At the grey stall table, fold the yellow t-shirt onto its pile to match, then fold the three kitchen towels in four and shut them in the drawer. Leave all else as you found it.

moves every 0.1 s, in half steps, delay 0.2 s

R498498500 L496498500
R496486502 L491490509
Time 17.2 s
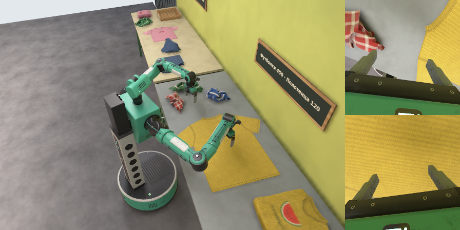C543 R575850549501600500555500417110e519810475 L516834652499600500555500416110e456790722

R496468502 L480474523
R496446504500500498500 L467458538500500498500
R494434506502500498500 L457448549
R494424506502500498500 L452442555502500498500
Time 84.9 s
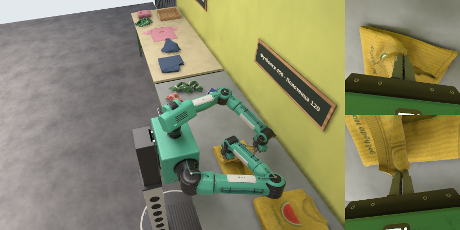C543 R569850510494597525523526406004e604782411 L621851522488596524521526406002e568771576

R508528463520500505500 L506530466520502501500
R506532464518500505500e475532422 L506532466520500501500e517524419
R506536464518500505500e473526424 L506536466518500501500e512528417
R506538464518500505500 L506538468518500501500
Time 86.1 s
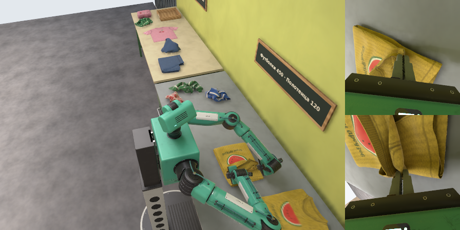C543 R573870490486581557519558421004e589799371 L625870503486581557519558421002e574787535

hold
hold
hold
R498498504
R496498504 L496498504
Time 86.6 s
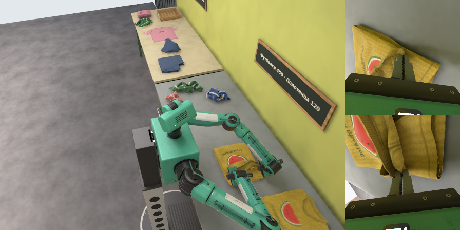C543 R573870490486581557519559422004e588799370 L625871503486581557519559421002e574788534

R496498504
hold
hold
hold
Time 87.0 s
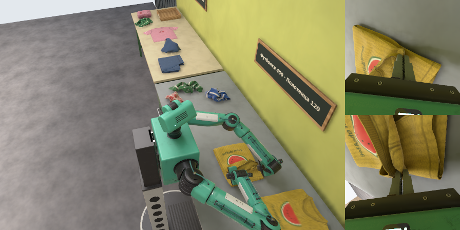C543 R573870490486581557519559422004e589799370 L625871503486581557519559421002e574788534

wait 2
R498498498498500500510 L498496498500502500512
R500496494498500500525 L500494494500502500526
R499492492 L499492492
R499490490500500500510 L499490490500500500511
R499490490 L501490488
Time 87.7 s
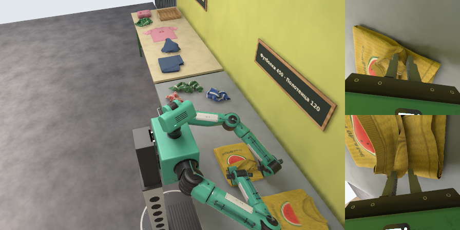C543 R573870489486581557519558421029e589799370 L625871502487581557518559421029e574788534

R501490488 L501488488
R501480488494498496500 L501478488492500499500
R501468488486500495500 L501466488484500495500e505470522
R500454494476500494500e526452526 L499452492476500494500
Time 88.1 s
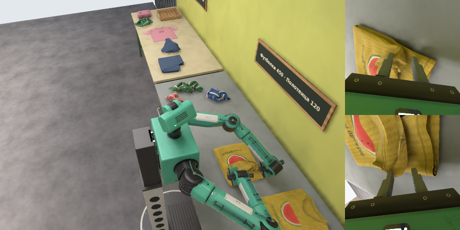C543 R574868487486581557519559421039e587797367 L626869500486581557518559421040e574788531

R498450502471500492490 L496444498472500494490
R494454532471500488500 L486448527470498498500
R486466563473500486491 L474462558470498502491
R484478583475500484500 L467478580470498502500
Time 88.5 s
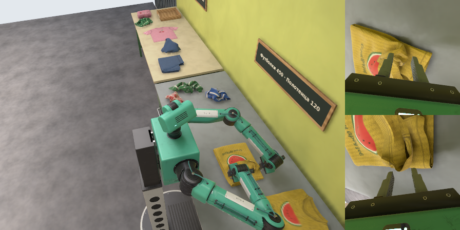C543 R574860485490589545521546414030e592789372 L626860498490589545520546413030e575779541

R484490589477500484493e543476655 L466490587472498502493e471490630
R486510585481502485500 L465510581476498504500e468506612
R487526579485502489500 L467526572482500503497e468514590
R490530561489500493500 L472530558488500503500
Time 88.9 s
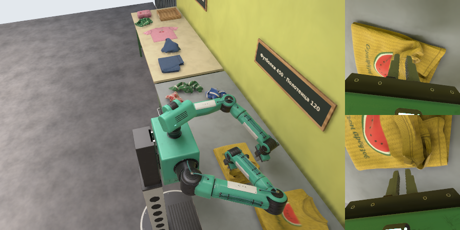C543 R572856500499596528525527407014e602784400 L621855512488596525521527406014e572774568

R493522541494500494500 L483520539492500503500
R497508518 L491506519
R496502504500500500503 L494502504
hold
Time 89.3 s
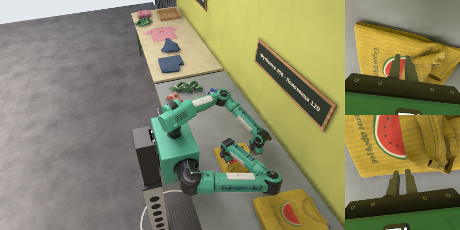C543 R571861513506598519525517405014e604785421 L616860524486598515521518404011e566777583

R500498498500500500494
hold
hold
hold
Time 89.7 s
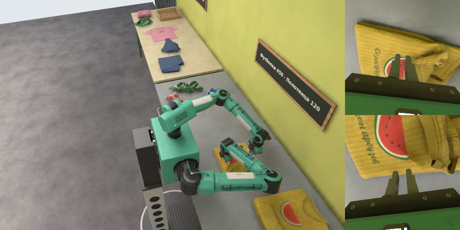C543 R570861514506598519525517405011e604786422 L615861525486598515521518404011e565777584

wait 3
R498500498 L500498498
hold
hold
R498498498
hold
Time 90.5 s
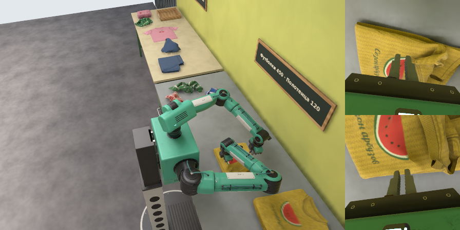C543 R571861514506598519525517405011e604786422 L616861525486598515521518404011e566777584

R500500498500500498500 L494502500498498500500
R511516491495502490500 L480522505488498507500
R523534482493502482500 L467542510481496513500
R526542476491502481500 L466550506481496515500
R522540474493502484500 L476542494485498513500
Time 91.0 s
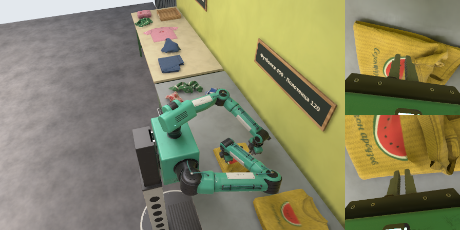C543 R572863513508598518525515404011e604786422 L614862525484598512521515403011e565779586

R514530469495502492500e499502492 L490528475
R510520463e500500474 L501518462
R507510461 L509510453500500500500
R505508458 L513508451
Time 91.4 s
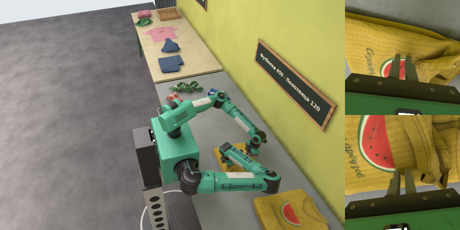C543 R576871508519598512525507403011e604788422 L609871524475597501522506403011e563787588

R505504458 L515504451
R505502458 L515502453e521506450
R507502457 L515502453e519504451
R507500457 L515500451
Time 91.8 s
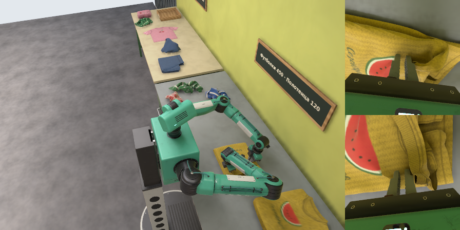C543 R578873500518598512525507403011e604788414 L612874514475597501522507403011e567790579

R507500457 L513500451
R505500458e495488458 L513500451
R505500458 L515500453
R505500460 L515498451
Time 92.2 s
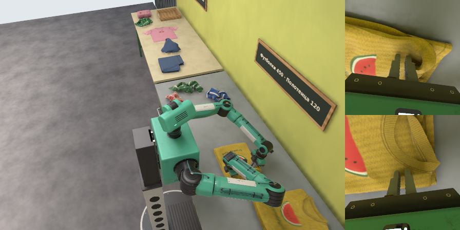C543 R580873491518598512525508403011e603787404 L615874504475597501522507403011e570791570

R505500460 L515498453
R505500458 L513498453
R505498458 L513500453e508506443
R507498459 L513500451e508504437
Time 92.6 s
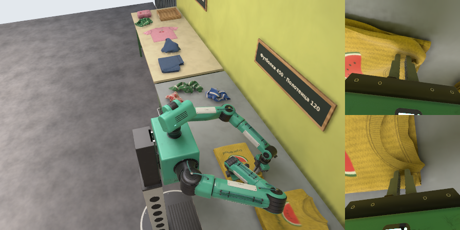C543 R581874482519597512525508403011e601785395 L619874494475597501522507403011e572793559

R505500460 L515498453
R505500460 L513498453
R505500460 L513500453
R505496462500500500503e483488461 L513496457500500500503
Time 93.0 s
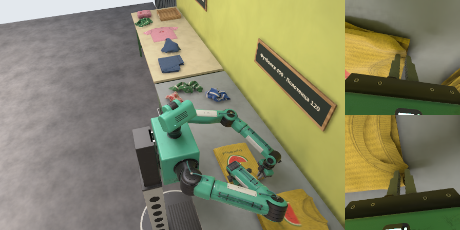C543 R583874473519597512525508403011e598784385 L622874484475597501522507403011e573793548

R502484470498500500500 L510482469500500498500
R499468482494500502509 L509466483498498494507
R492450497492500507500 L508446497495498488500e507464518
R486442507491502509515 L507438510495498488515
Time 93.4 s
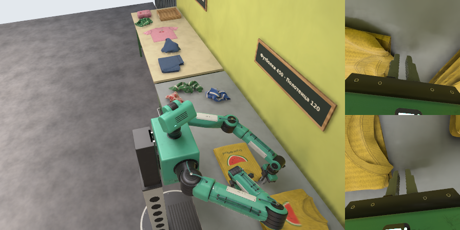C543 R584873465518598512525507403014e595782377 L625874475475597501522507403014e573795537

R482452529491502509500 L502448532497500488500
R475468552493500509514 L498466556497500488514
R474478564495500508500e528486580 L495478573499500490500
R474482564495500508505e524490581 L493480573499500492505
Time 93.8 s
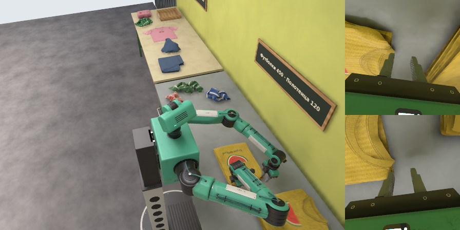C543 R582863466513599506524503403036e596775380 L627863476482598499523503403035e574787545

R479486550 L492484555500500494500
R482490533496500504500 L492488537500498496500
R491494515 L495494516500500498500
hold
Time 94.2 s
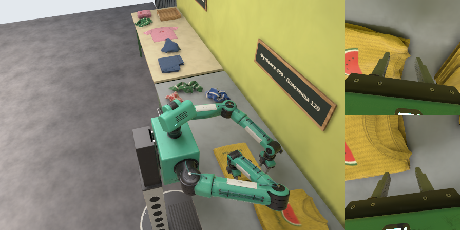C543 R577859479508600503524501403055e602773395 L626859490489599498523500403055e573783561

R498498500
hold
hold
hold
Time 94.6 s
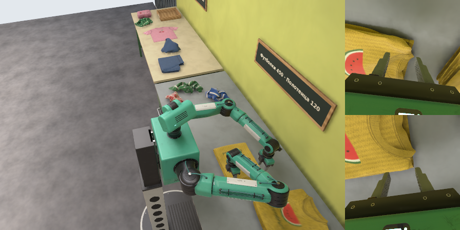C543 R577859480507600502523500403055e602773398 L626859492490599498523500403055e573782563

R498500502 L496498502
hold
hold
L498498502
hold
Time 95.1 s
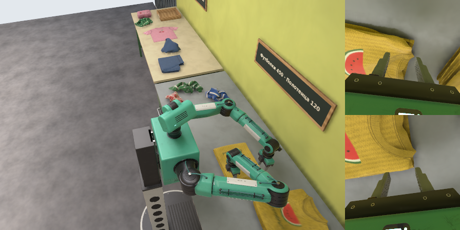C543 R577859481507600502524500403055e602773398 L626859493490599498523500403055e572782563

hold
R499518508 L494520506e500508498
R499540516 L491542511e496518504
R499552520 L489554515
R501550520 L491552515
R501548518 L491550515
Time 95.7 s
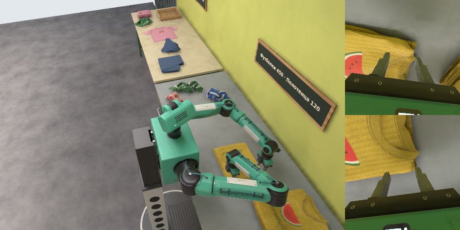C543 R577864483507600502524500403055e603775400 L625864494490599498523500403055e572784564

R499546514 L491546513500498498500
R499528510 L493530509
R498510506
hold
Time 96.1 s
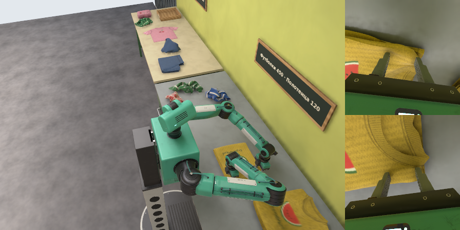C543 R577874486507600501524500403055e604783405 L624875496490599497524500403055e571790565

hold
hold
L498500500
R498502500 L498502500
R498504500 L498506500
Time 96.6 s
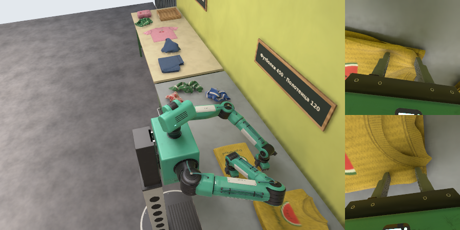C543 R577875486507600502524500403055e604784406 L623875497490599497524500403055e571791566

R498506500 L496508500
R498506500 L496508500
R498506500 L496506500
R498506500 L498506500
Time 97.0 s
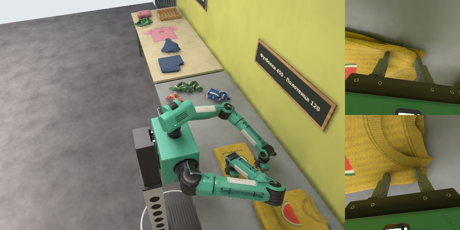C543 R577876486507600502524500403055e603785406 L623877496490599497524500403055e571792565

R498506502
R500506502 L498504502
R500504500 L498504502
L498506502
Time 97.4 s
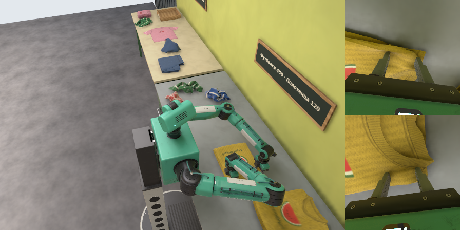C543 R577877486507600502524500403055e603786406 L623878496490600498524500403055e571792565

L496506500
R500506502500502498495 L496506500500500500496
L496506502
R498504504500500500490 L496506504498500500493
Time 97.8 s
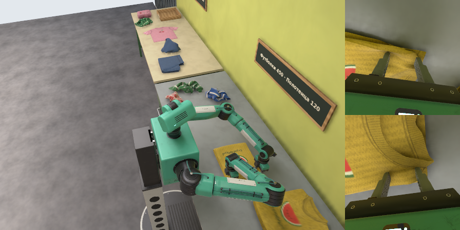C543 R577877486507600502524500403055e603786405 L623878496490600498524500403055e571793565

R498506506 L496506506
R498506506498500500490 L497506508500500502495
R498504506498500498490 L495506508
R498506506500500498490 L496508506500500500494
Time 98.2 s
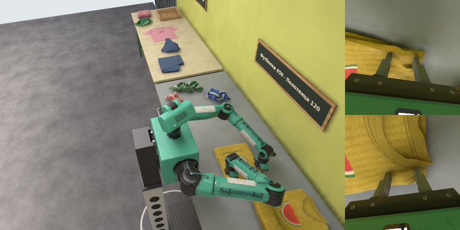C543 R577877487507600502523501403046e603786406 L623878497491600497524500403041e571793566

R498506506 L497508508
R498504504500500500494 L496506506500500500495
R498506506 L497506508
R496506506498500500494 L495508508500500500494
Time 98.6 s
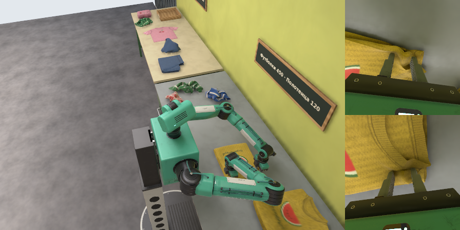C543 R577877488507600502523501403031e604786407 L623878498490600497524500403032e571793566

R496504506 L495508508
R496506506500500500494 L497506508500500500494
R496506506 L497506508
R498506506500500500494 L497508508500500502493
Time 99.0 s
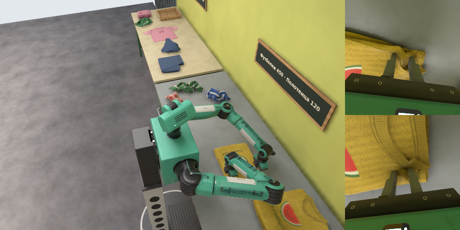C543 R577877489507600502523500403022e604787409 L622878499491600497524500403022e570793567

R498506506 L495508510
R496504506500500500494 L495508510500500500493
R497506508 L497508510
R497506508500500500496 L497508510502500500495
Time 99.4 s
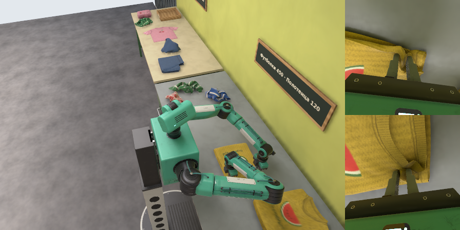C543 R577877490507600502523500403012e604787409 L622878500490599497524499403012e570793568

R496506506 L495508510
R496506506 L495506510
R496506506 L497508510
R497506508 L497508510
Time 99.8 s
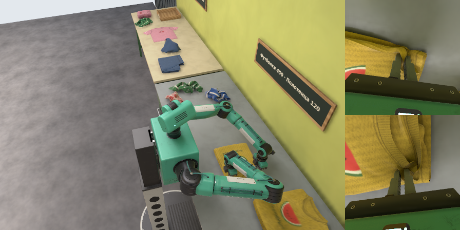C543 R576877491507600502523500403009e604787410 L622878501491600497524499403008e570793569

hold
hold
hold
hold
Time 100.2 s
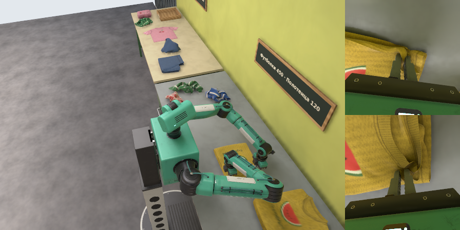C543 R576877492507600502523500403009e604787411 L622878501491600497524499403008e570793570

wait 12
L496506506
R498500502 L496502506
R496494502 L496494506
R496484504 L496486506
R496476504 L496476506
R496472504 L496470506500502500500
R496470504 L496470504
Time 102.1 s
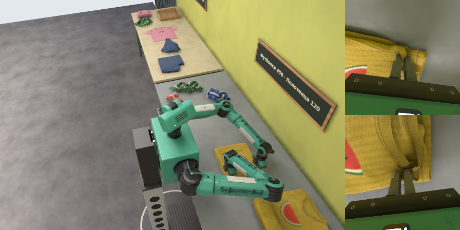C543 R576876492507600502523500403008e604787411 L622877502490599497524500403007e569792571

R496472504500500500495 L496472504
R498474502 L498472502500500502500
R498478502 L498478502
R498484502 L498484502
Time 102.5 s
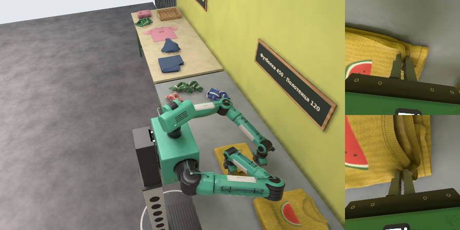C543 R576870493507600502523500403004e604784411 L621871503490599497523500403007e569789573

hold
hold
hold
hold
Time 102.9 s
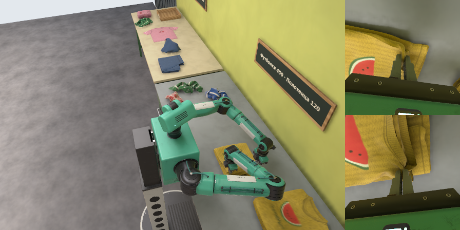C543 R576867493507600502523500403004e604782411 L621868504489599497523500403007e569787574

hold
L498498498
hold
R498498500
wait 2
R498514494e500504498 L500514494500500498500
R499530490 L501530488
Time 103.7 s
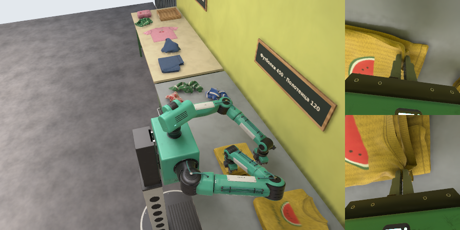C543 R576867493507600502523500403004e604782411 L621868503489599497523500403007e569787573

R499538488 L501536488e506520476
R499534492 L503532492
R500524496 L500524496
R498516498498500500510 L498518498500500500503
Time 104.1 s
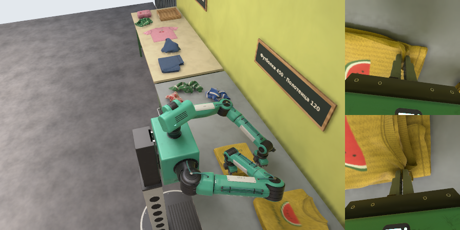C543 R576872492507600502523500403004e604784410 L622873501490599497523500403007e570790571

R500508496498500500506 L500508496
R499504492500500500512 L500504494500500498509
R501500492 L499500492
R499498490500500500510 L499498492500500500509
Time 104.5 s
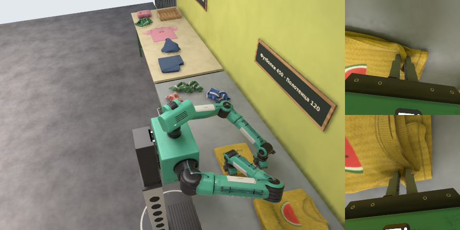C543 R576876491507600501523500403009e604786410 L622877501490599498523500403010e570792569

R499498490 L501498490500500500500
R501498492500500500509 L501500492500500500509
R501500492 L501500492
R501500492500500500510 L499498492500500500509
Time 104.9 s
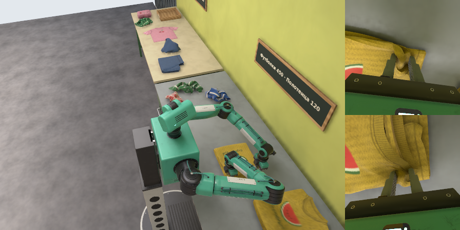C543 R577876489507600502523500403027e604786408 L623877499490599498523500403028e570792568

R499498492 L499498490
R499498492500500500509 L499498490500500500509
R499498490 L499500492
R501498490 L500498494500500498503
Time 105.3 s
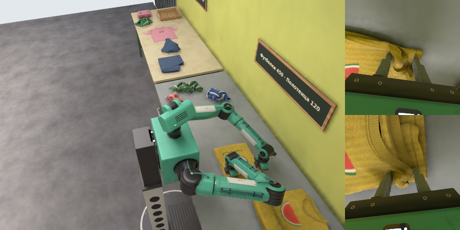C543 R577876487507600502523500403046e603786406 L623877497490599498523500403046e571793566

R501488492 L500488494502500500500
R501476492504498500506 L499474492504500500504
R501468484508498501500 L503466486508500501500
R502466476512500503505e490474443 L505462480512502503504
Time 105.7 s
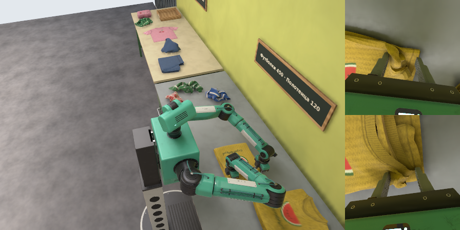C543 R578875485506600502523500403055e603786404 L623876495490599498523501403058e571793564

R504470472512500503500e488476437 L504466476512502503500
R506478474510500503500e486488445 L502476478510502501500e511484453
R503488486 L501486488506500502500
hold
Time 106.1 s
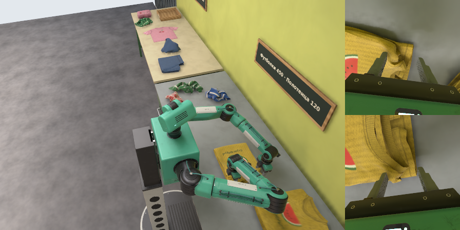C543 R579868481505599510524508403066e601781393 L625870491488599506522508403066e573789557

hold
R498500502
hold
hold
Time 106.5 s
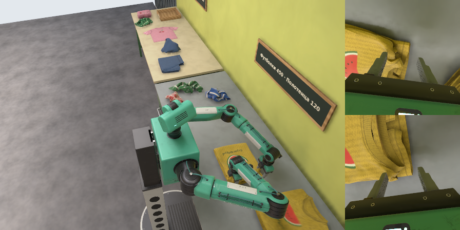C543 R579867479504599512524510403066e600780389 L625868490487599508522511403066e574787554

hold
R496498500
hold
hold
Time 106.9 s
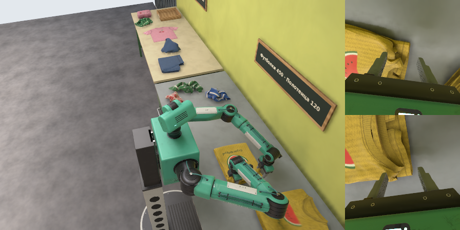C543 R579867479504599512524510403066e600780389 L625868490488599508522511403066e574787554

hold
R492486523500500498478 L496484524498500500478
R483476549500500498460 L492472553498500500460
R475480578500500500460 L485478579498500498460
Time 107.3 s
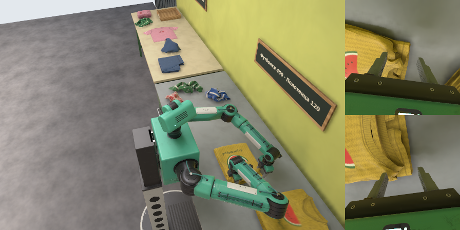C543 R579867479504599512524510403066e600780389 L625868490487599508522511403066e574787554

R472498586500500500466e519512597 L480496588500500500465e481490573
R475520578e512520587 L481520579e480502563
R482536557 L484536557500500500500e485516543
R490542531500500500500 L488546531e493526517
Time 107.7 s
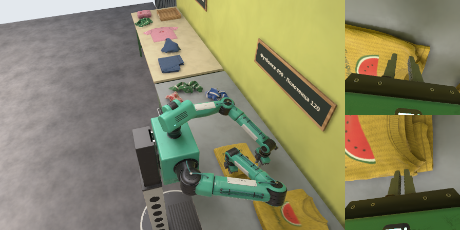C543 R574865494505599512524510403009e603781403 L622865506488599508522510403013e571784568

R497540508 L497542508
R501528488 L501528488
R502516474 L502518476
R506504466 L506504466500500500497
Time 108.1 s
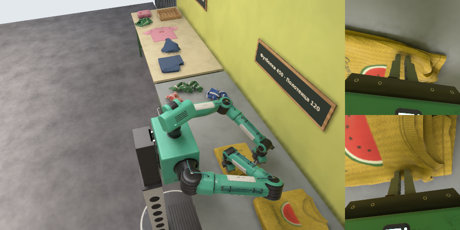C543 R573874500504599511524510403009e604787413 L621874511488599507522510403010e569787573

R507502461 L508500463
R509500461 L507498461500500500506
R507498461 L507498461
R508498463 L507498461
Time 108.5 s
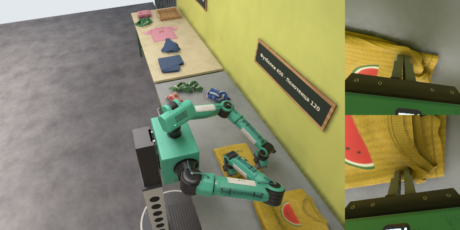C543 R575875493505599512524510403009e603788407 L623876505487599507522510403003e571790567

R508498463e494490464 L507498461
R508498463e493488462 L508498463e507502459
R507498461e491490460 L508498463
R507498461e489494461 L508498463
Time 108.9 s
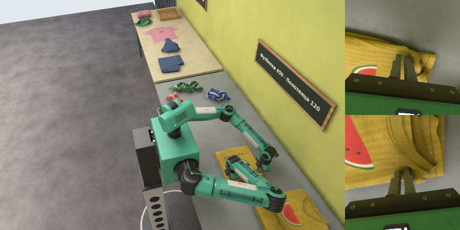C543 R577875485505599512524510403009e602786398 L625876496487599507522510403008e572792560

R508500463e489494461 L507498461
R508500463e489490461 L508498463
R508498463e487494457 L508498463
R508498463e485496461 L506498464
